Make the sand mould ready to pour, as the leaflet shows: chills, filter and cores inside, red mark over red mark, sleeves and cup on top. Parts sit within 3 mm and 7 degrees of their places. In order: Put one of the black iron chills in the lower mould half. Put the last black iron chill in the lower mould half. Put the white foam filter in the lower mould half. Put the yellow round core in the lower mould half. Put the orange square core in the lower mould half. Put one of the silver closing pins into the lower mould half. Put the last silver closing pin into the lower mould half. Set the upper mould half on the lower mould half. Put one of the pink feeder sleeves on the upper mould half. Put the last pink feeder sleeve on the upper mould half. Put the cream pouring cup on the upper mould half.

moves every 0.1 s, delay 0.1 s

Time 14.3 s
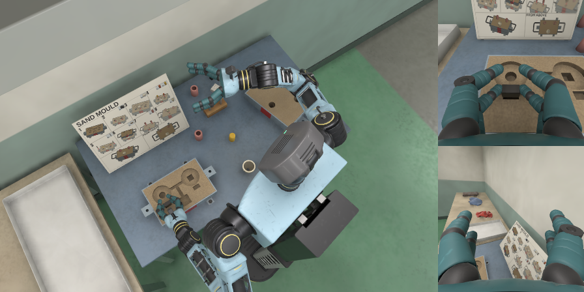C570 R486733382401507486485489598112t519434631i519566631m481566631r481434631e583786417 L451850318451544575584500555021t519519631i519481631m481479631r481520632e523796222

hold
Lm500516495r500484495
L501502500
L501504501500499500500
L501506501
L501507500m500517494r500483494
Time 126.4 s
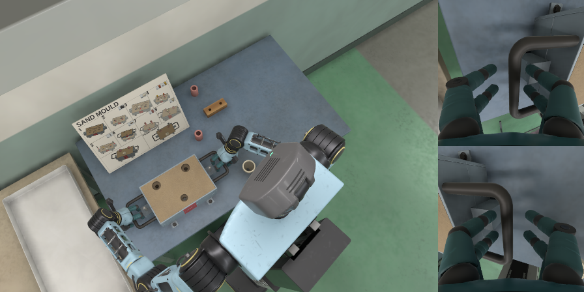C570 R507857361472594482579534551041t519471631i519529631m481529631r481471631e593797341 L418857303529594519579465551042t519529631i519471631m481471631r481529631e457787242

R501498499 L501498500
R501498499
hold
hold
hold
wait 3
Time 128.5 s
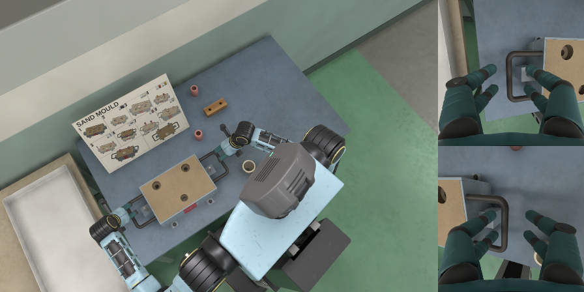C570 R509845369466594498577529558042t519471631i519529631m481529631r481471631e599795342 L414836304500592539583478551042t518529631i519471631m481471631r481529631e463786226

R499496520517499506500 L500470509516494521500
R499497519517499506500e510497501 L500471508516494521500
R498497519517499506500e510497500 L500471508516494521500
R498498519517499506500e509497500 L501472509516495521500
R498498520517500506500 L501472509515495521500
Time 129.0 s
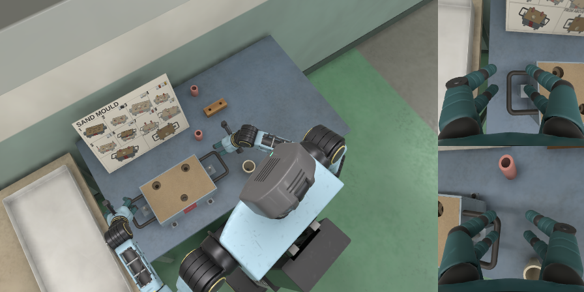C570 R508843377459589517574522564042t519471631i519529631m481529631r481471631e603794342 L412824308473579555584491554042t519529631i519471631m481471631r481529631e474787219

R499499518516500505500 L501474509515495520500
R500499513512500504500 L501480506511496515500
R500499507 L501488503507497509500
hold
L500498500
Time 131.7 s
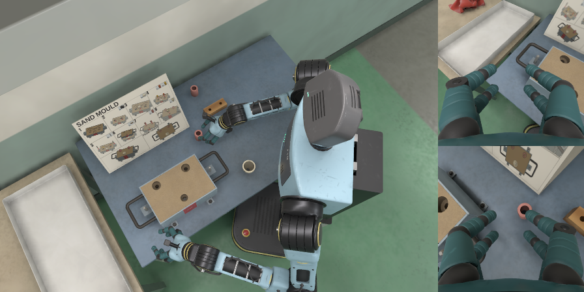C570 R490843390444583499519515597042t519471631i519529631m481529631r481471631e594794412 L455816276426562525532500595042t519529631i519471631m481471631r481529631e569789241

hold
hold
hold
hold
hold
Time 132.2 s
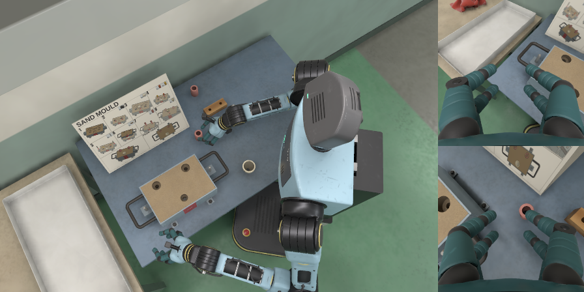C570 R490843389444583499519514597042t519471631i519529631m481529631r481471631e594794413 L455816274426562525532500595042t519529631i519471631m481471631r481529631e570789242

R496504508504500506500t500494500i500506500m500506500r500494500
R491507514508500512500
R487512519512499516500
R486514521513499518500
R486517518513499518500
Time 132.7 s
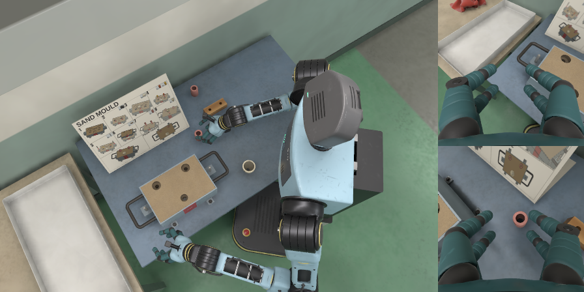C570 R486845393435576505517509598052t519465631i519534631m481534631r481466631e595793412 L455816275426562525532500595042t519529631i519471631m481471631r481529631e570789242

R487519514511499516500m500501500
R491516508
R496510504504499506500
hold
hold
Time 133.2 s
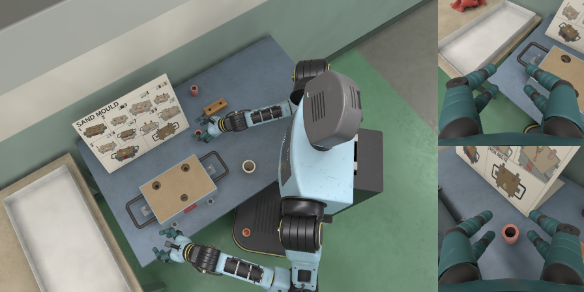C570 R482851398423563511515501599053t519465631i519535631m481535631r481465631e596795407 L455816275426562525532500595042t518529631i519471631m481471631r481529631e570789242

hold
hold
R497508500
R494516500
R493521500501500500500e487505493
R493520500e487505494
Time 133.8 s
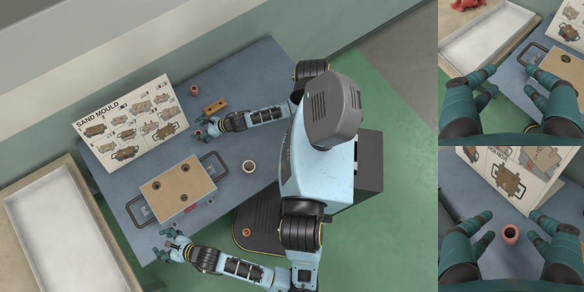C570 R481853398423563512515500599053t519465631i519535631m481535631r481465631e595795405 L455816275425562525532500595042t519529631i519471631m481471631r481529631e570789242

R496514499
R498508500
R500503500
hold
hold
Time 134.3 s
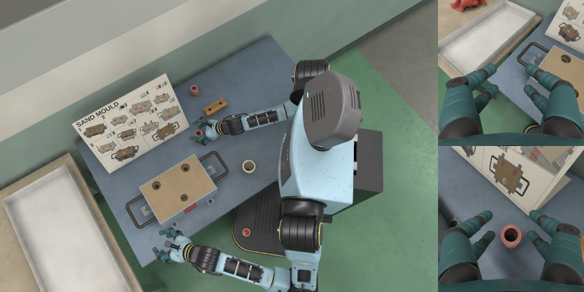C570 R479858398423563512515500599053t519465631i519535631m481535631r481465631e592796403 L455816275426562525532500595042t519529631i519471631m481471631r481529631e570789242

hold
Rt500512500i500488500m500488500r500512500
hold
Rt500502500i500498500m500498500r500502500
Rt500505498i500492498m500492498r500508498
Rt500504500i500496500m500496500r500504500
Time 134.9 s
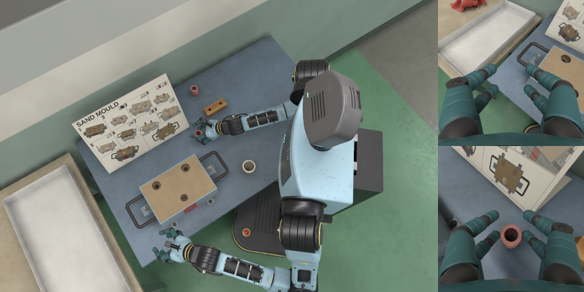C570 R479858398423563512515500599035t519474631i519526631m481526631r481474631e592796403 L455816275426562525532500595042t519529631i519471631m481471631r481529631e570789242

Rt500506499i500492499m500492499r500508499
Rt500508498i500488496m500486496r500513496
Rt500510496i500484494m500481493r500518494
Rt500497501i500504501m500498500r500502500
Rm500498500
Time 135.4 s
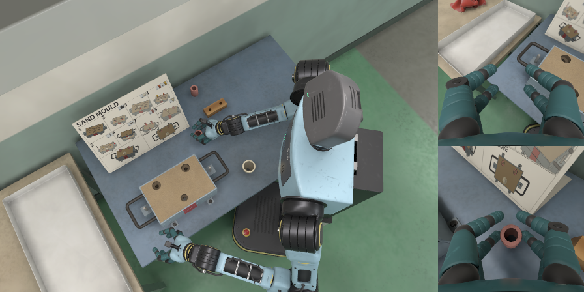C570 R479858398423563512515500599012t519484629i519513628m481523631r481477631e592796403 L455816275426562525532500595042t519529631i519471631m481471631r481529631e570789242

hold
Rt500498501r500503500
Ri500502501m500496500r500504500
hold
Rm500495499r500505499
R500491501500499500500r500505499
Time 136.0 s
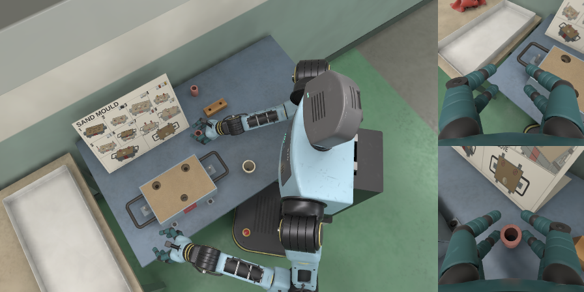C570 R479858398423563512515500599028t519478631i519522631m481524632r481476632e592796403 L455816275426562525532500595042t519529631i519471631m481471631r481529631e570789242

R500475501500497500500m500494499
R499457497500494500500r500506499
R499443491500491500500e504489537
R496439481499489500500m500493498e498490536
R493441469499487500500r500507499e490493528
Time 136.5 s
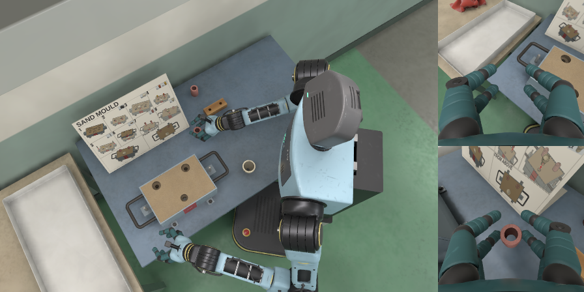C570 R479846397423563508509499600028t519478631i519522631m481524632r481476632e593795410 L455816275426562525532500595042t519529631i519471631m481471631r481529631e570789242

R489450456499486500500r500507498e482499514
R486462445500486500500m500493498e475505500
R483474438500486500500m500492498r500508498
R482483434500486500500r500508498
R483490433499486500500
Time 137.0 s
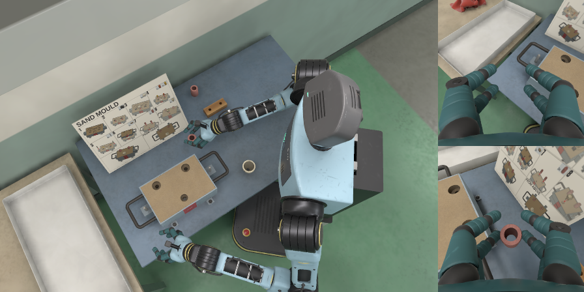C570 R474830378423563494492500600028t519478631i519522631m481524632r481476632e587794415 L455816275426562525532500595042t519529631i519471631m481471631r481529631e570789242

R484495435499487500500m500491497r500509497e468509477
R486501444499488500500
R489509457499490501500
R494512471r500509497
Rm500490497r500510497
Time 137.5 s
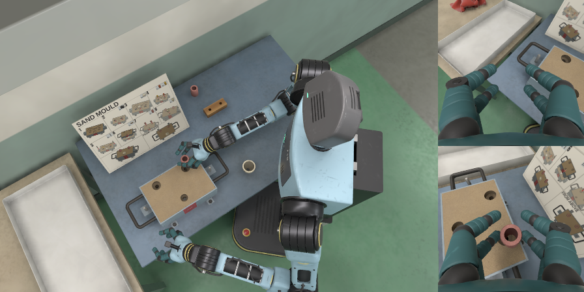C570 R468829357425563483478500597028t519478631i519522631m481524631r481476631e575798406 L455816275426562525532500595042t519529631i519471631m481471631r481529631e570790242

R500505493500498500500
hold
Rm500489497
Rr500511497
hold
R501501501
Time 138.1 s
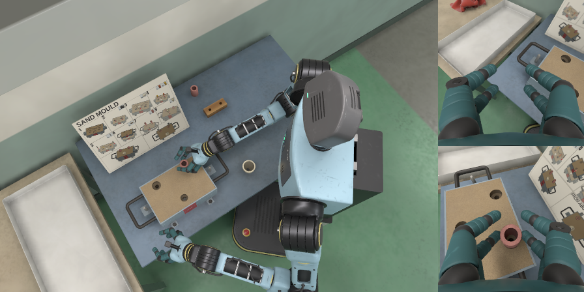C570 R467832353425563480474500597028t519478631i519522631m481523631r481477631e574798404 L455816275426562525532500595042t519529631i519471631m481471631r481529631e570789242

R502503501m500488497r500512497
R502505501
R502507501
R501507501
R501508501m500487497
R501507501r500513497
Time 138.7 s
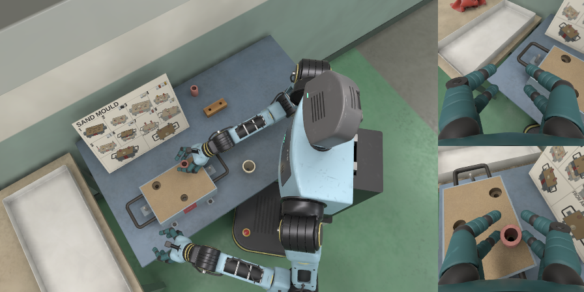C570 R467833353425563480474500597028t519478631i519522631m481523631r481477631e574798404 L455816275426562525532500595042t519529631i519471631m481471631r481529631e570789242

R501507500
R502507500m500487496
R502507500m500486496
Rr500514497
R501502501r500514496
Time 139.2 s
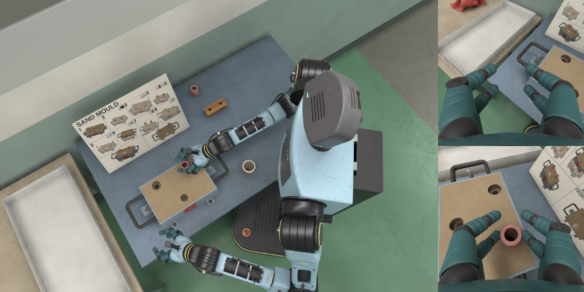C570 R468837353425563480474500597028t519478631i519522631m481523631r481477631e574798403 L455816275426562525532500595042t519529631i519471631m481471631r481529631e570789242

hold
Rm500485496r500514496
hold
Rr500515496
Rt500491500i500509500m500495497r500505497
Rt500479500i500521500m500509499r500491499
Rt500480500i500520500m500514499r500486499
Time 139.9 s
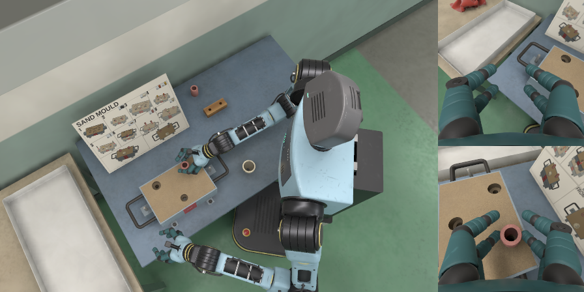C570 R468837353425563480474500597037t519473631i519526631m481524631r481476631e574798403 L455816275426562525532500595042t519529631i519471631m481471631r481529631e570789242

Rm500516500r500484500
Rm500514500r500486500
hold
Rr500495500
hold
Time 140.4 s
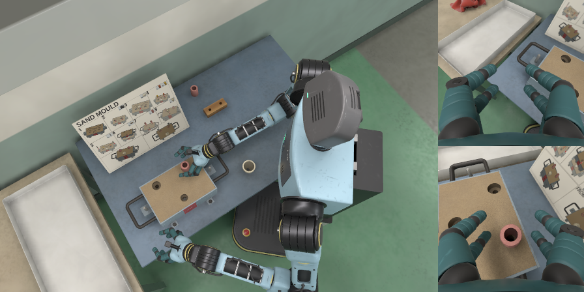C570 R467837353425563480474500597071t519456631i519543631m481541631r481458631e574798403 L455816275426562525532500595042t519529631i519471631m481471631r481529631e570789242

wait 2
R501483504500502500500t500504500i500495500m500494500r500505500
R502469509500504501500e502499505
R504466527500508501500t500505500r500505500
R506474545500512501500t500505500i500495500m500496500r500505500
R508489560500514501500t500505500r500504500
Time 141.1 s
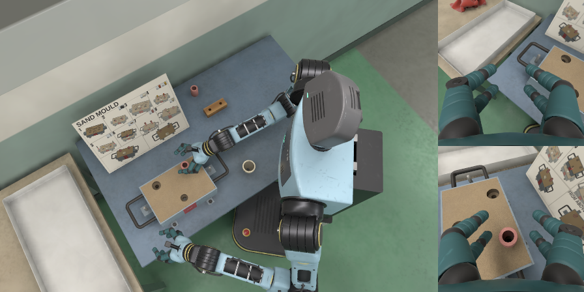C570 R468831356424563483478500597063t519460631i519539631m481538631r481461631e575798404 L455816275426562525532500595042t519529631i519471631m481471631r481529631e570789242

R508501568500516502500i500494500m500494500r500506500e524494519
R508509570500516502500t500501500i500499500m500499500r500501500
R508513571501517502500i500499500
R509514570501517502500r500499500
R509515570501517502500e519494510
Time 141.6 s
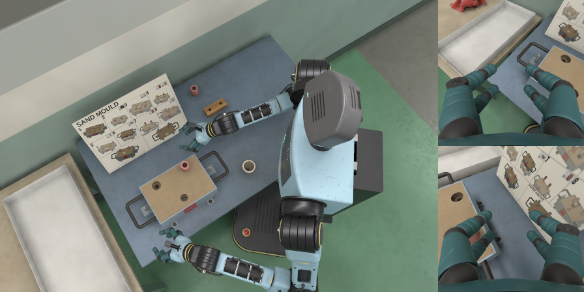C570 R470830380421562497497500600054t519465631i519535631m481535631r481465631e583796412 L455816275426562525532500595042t519529631i519471631m481471631r481529631e570789242

R509516570501517502500
R509516571501517501500
R509517571501517501500
R509516571501517501500e508496504
R509516570501516502500e505497504
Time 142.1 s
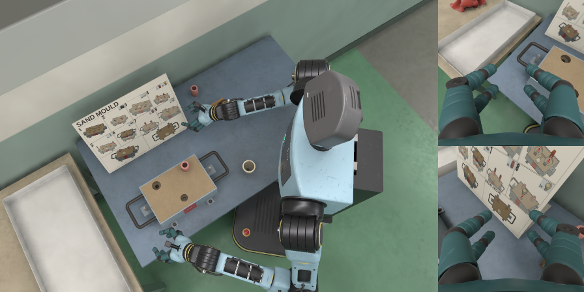C570 R472836408421560515519500598054t519464631i519535631m481535631r481465631e590794415 L455816275426562525532500595042t519529631i519471631m481471631r481529631e570789242

R509516570501517502500e502498504
R508516570500517502500e498500502
R508516569500517501500
R507517566500516501500
R506518561501515501500
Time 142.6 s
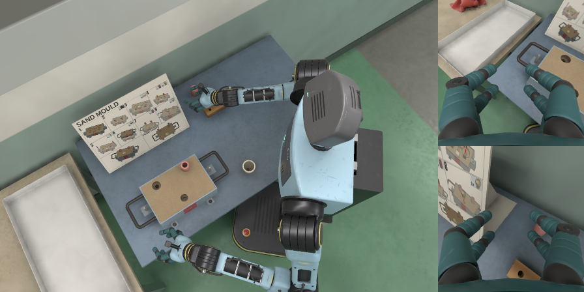C570 R474842432425558530537500593054t519464631i519535631m481535631r481465631e590793417 L455816275426562525532500595042t519529631i519471631m481471631r481529631e570789242

R503520550501512501500
R500521538501510501500
R499516523
hold
Re496500501
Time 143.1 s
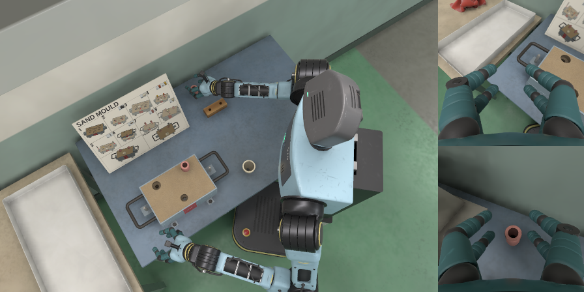C570 R475850454430557543553500585054t519464631i519535631m481535631r481465631e585795415 L455816275426562525532500595042t519529631i519471631m481471631r481529631e570789242

R501501500
hold
hold
hold
hold
hold
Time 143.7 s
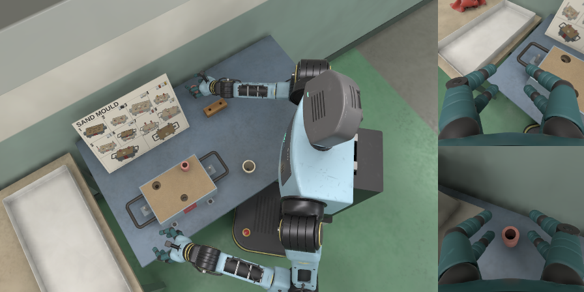C570 R475851455431557544554500584054t519464631i519535631m481535631r481465631e584795415 L455816275426562525532500595042t519529631i519471631m481471631r481529631e570789242

R499507501
R497515501
R495521502
R495521502
R497515501500500499500
R499508500
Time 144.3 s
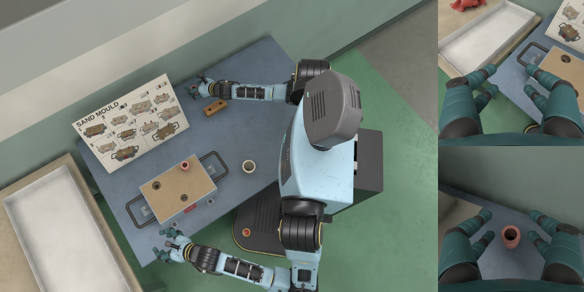C570 R473856456431557544554500584054t519464631i519535631m481535631r481465631e580796413 L455816275426562525532500595042t519529631i519471631m481471631r481529631e570789242

hold
hold
hold
hold
Rt500506500i500494500m500494500r500506500
Rt500512500i500488500m500488500r500512500
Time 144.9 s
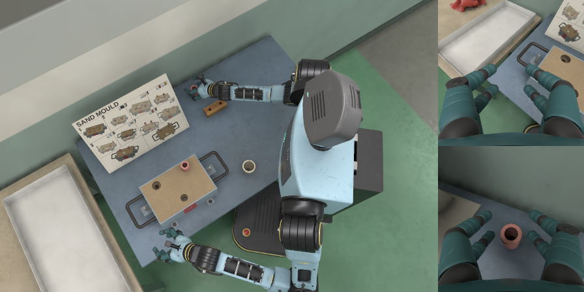C570 R473858456431558544554500584054t519464631i519535631m481535631r481465631e578796412 L455816275426562525532500595042t519529631i519471631m481471631r481529631e570789242

Rt500512500i500488500m500488500r500512500
Rt500503499i500495499m500496500r500505499
Rt500507498i500488497m500489498r500511498
Rt500503499i500496499m500497499r500504499
Rt500508499i500490498m500490498r500511498
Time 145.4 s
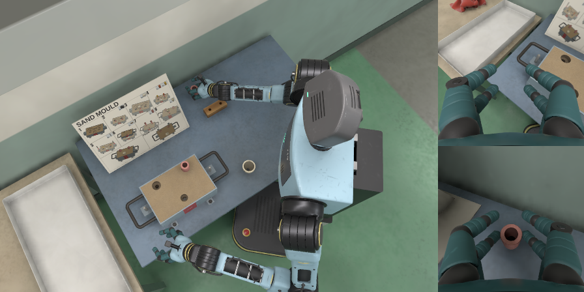C570 R473858456431558544554500584030t519476630i519522631m481525631r481476631e578796412 L455816275426562525532500595042t519529631i519471631m481471631r481529631e570789242

Rt500510497i500487495m500483494r500517494
Ri500487495m500482494r500518494
Rt500494502i500509503m500498501r500501501
Rm500498501
Ri500512504m500497501
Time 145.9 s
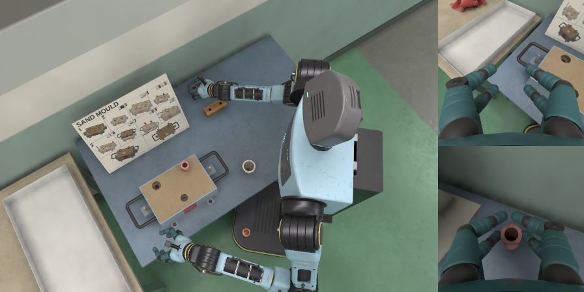C570 R473858456431558544554500584008t519486628i519510627m481524631r481477631e578796412 L455816275426562525532500595042t519529631i519471631m481471631r481529631e570789242

Rm500496500r500503500
hold
Rm500495499r500504499
R501497500
R501481499500497500500m500494498r500505498
R501463495500494501500e521488528
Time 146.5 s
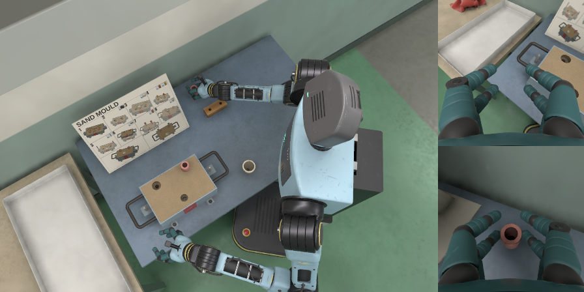C570 R473858456431558544554500584027t519478631i519521631m481524632r481476632e578796413 L455816275426562525532500595042t519529631i519471631m481471631r481529631e570789242

R501449483500488501500m500494498e529482536
R502447467500484500500r500506498e530479537
R503455449499481500500m500494498e527481528
R503466436499480500500r500507498e521486518
R501478428499479500500m500493498r500507499e515491509
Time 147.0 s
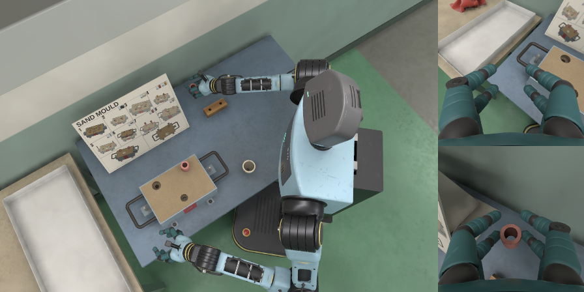C570 R473841446425557533540500592027t519478631i519521631m481523631r481476631e588790423 L455816275425562525532500595042t519529631i519471631m481471631r481529631e570789242

R499485425500479500500r500508499e508496504
R495490424500479500500e500499502
R491491425500480500500e492501502
R486491426499480501500m500492498r500509498e484503501
R482491427499480501500e476505501
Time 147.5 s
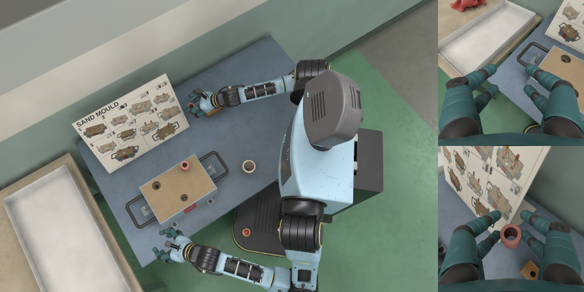C570 R472835417419558512514500599027t519478631i519521631m481523631r481476632e591789425 L455816275426562525532500595042t518529631i519471631m481471631r481529631e570789242

R478492428499479500500
R474492429500479500500r500510497
R472492429500479500500m500491498
R470491430500479500500
R470491430499479500500r500510497e450501493
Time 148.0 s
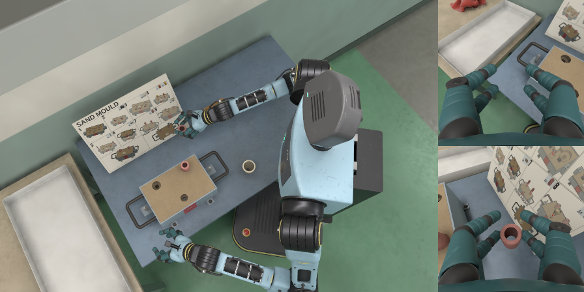C570 R463833389419558490488500599027t519478631i519521631m481524631r481477631e579792424 L455816275426562525532500595042t519529631i519471631m481471631r481529631e570790242

R470491430499479500500m500490498e448498492
R470491430499479500500r500511497e446496489
R469491431500479500500e444494485
R469491431500479500500m500489497e443491482
R469491431500479500500e442488479
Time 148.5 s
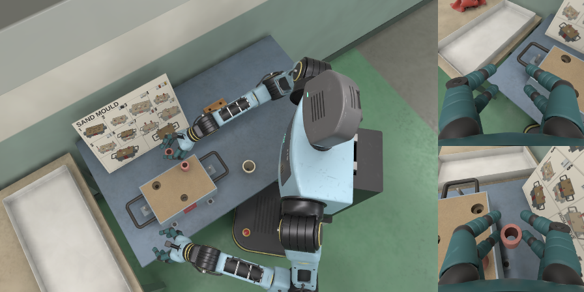C570 R451830362424558469462500593027t519478631i519522631m481524632r481477631e560792419 L455816275425562525532500595042t519529631i519471631m481471631r481529631e570789242

R470492433500480501500m500488497r500511497e443484476
R473495437500481500500
R478502449500484500500r500512497
R484509463500488500500m500488497
R491510479m500487497
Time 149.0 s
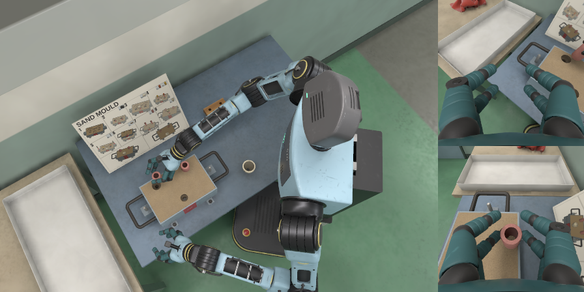C570 R441829338434558452441500581027t519478631i519522631m481524632r481477631e540787410 L455816275426562525532500595042t519529631i519471631m481471631r481529631e570789242

R496506490m500487496
hold
Rm500487496r500513496
Rm500487496
hold
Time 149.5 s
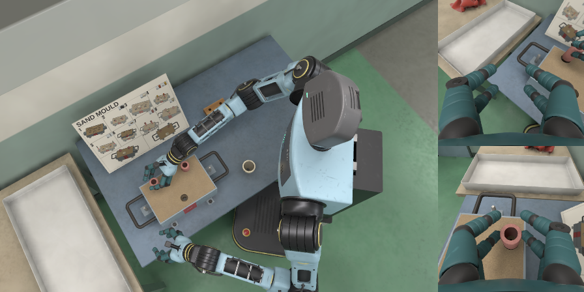C570 R439832333436558449438500578027t519478631i519522631m481523631r481477631e535784406 L455816275426562525532500595042t519529631i519471631m481471631r481529631e570789242

Rm500486496r500514496
R501501500
R501504500
R501506500
R501507501
R501507501m500485495r500515495
R502507501
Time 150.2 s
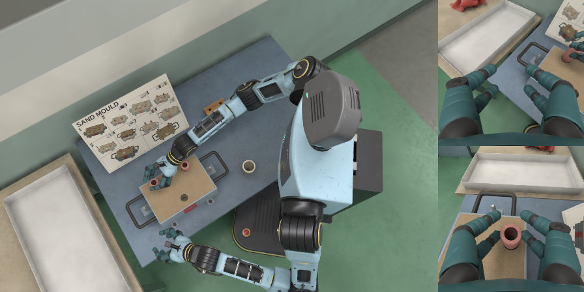C570 R439833333436558449438500578027t519478631i519522631m481523631r481477631e535784405 L455816275426562525532500595042t519529631i519471631m481471631r481529631e570789242

R502507501
R502507501
R501507501r500516495
hold
Rm500484495
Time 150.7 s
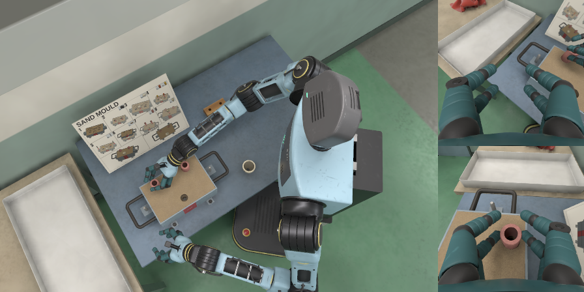C570 R439836333436558449438500578027t519478631i519522631m481523631r481477631e535785404 L455816275426562525532500595042t519529631i519471631m481471631r481529631e570789242

hold
hold
Rt500488500i500512500m500496497r500504497
Rt500478500i500523500m500509499r500491499
Rm500513499r500487499
Rm500516500r500485500
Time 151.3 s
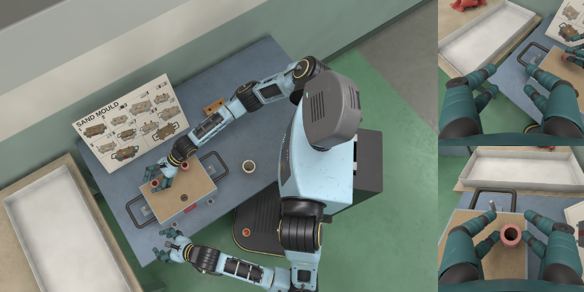C570 R439837333436558449438500578048t519467631i519531631m481525630r481475630e535785403 L455816275426562525532500595042t519529631i519471631m481471631r481529631e570789242

Rm500514501r500487501
Ri500502500r500490501
Rm500505500
Rm500503500
hold
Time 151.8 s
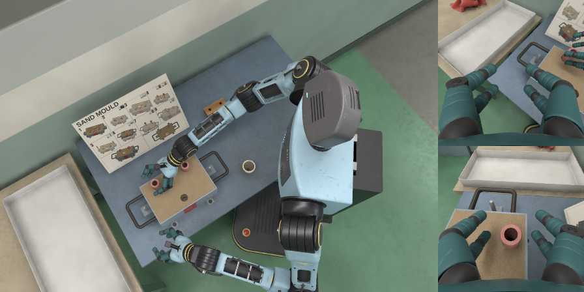C570 R439837333436558449438500578071t519456631i519544631m481542631r481457631e535785403 L455816275426562525532500595042t519529631i519471631m481471631r481529631e570789242

hold
R503483502500501500500 L513503512500504500500t500512500i500488500m500488500r500511500
R505468507500503500500 L526507524500509500500t500516500i500484500m500484500r500516500
R511459522500506500500 L539510536500514500500
R518461538500509500500e525507533 L547512544500516500500
R524470552500512500500e533506539 L551513547500518500500r500503500
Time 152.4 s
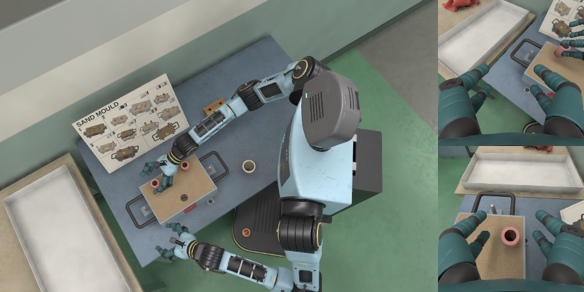C570 R440830335435558450439500580071t519456631i519544631m481544631r481456631e537786406 L461818280427562530538500592069t518543631i519458631m481458632r481542631e574788242

R527479560500513499500 L552515549500518500500
R529486564500513499500 L552515549500519500500
R530491565500513499500 L551515549500519500500
R530493565500513499500 L552515548500519500500
R530494565501514499500 L552514548500519499500
